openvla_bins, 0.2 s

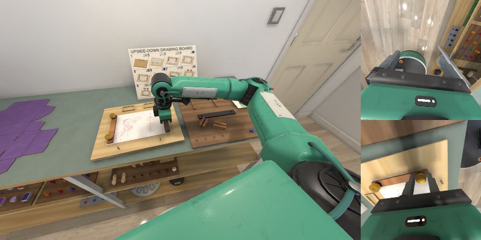R -67 24 574, 0 69 72, 19 71 -68, 35. L -611 436 187, 1 69 72, -21 -70 68, 110. Base. Head -23 46. Camera 483, 0 -70 -72

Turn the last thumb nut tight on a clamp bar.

128 128 128 128 66 64 81 128 128 128 128 128 128 255 128 128 128 128 128
